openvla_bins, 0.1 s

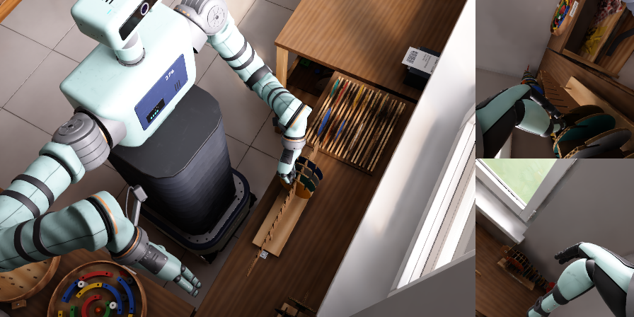R -115 205 808, 7 41 91, 81 51 -28, 81, tips 13 -10 103, 18 89 104, 3 90 105. L 155 56 1273, 36 54 77, 50 -80 33, 0, tips 13 -32 104, 14 -45 106, 5 -37 59. Base. Camera 2091, -7 -40 -91

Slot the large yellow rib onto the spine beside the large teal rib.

128 128 128 128 128 128 255 128 128 128 128 128 128 128 128 128 128 127 127 128 128 128 0 128 129 127 128 127 128 128 128 129 128 128 128
